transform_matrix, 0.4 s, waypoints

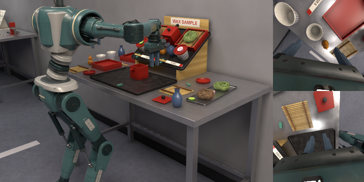R 331 -402 170, 0 0 -100, -100 0 0, 28. L 535 409 143, 1 -1 -100, -86 -50 -1, 110. Base. Camera -876 -1566 606, 64 70 -33, 73 -68 -3
right matrix: 0.001 -1.000 0.000 0.331 -1.000 -0.001 0.002 -0.402 -0.002 0.000 -1.000 0.170; gripper: 0.028
left matrix: 0.502 -0.865 0.015 0.535 -0.865 -0.502 -0.013 0.409 0.018 -0.007 -1.000 0.143; gripper: 0.110
base: 0.000 0.000 0.000

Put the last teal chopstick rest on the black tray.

right matrix: 0.001 -1.000 0.000 0.331 -1.000 -0.001 0.003 -0.402 -0.003 0.000 -1.000 0.170
left matrix: 0.502 -0.865 0.016 0.535 -0.865 -0.502 -0.012 0.409 0.019 -0.008 -1.000 0.143
base: 0.009 0.017 -0.035
